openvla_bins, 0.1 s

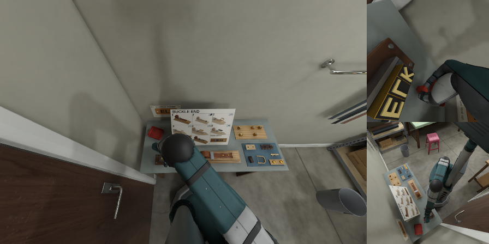R -167 182 910, 14 9 99, -95 -28 16, 5, tips 15 31 124, 16 59 125, 6 44 71. Base. Head 55 60. Camera 904, 0 -50 -87

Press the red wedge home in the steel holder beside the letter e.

128 129 126 128 128 128 5 128 128 128 128 128 128 128 128 128 128 128 128 128 128
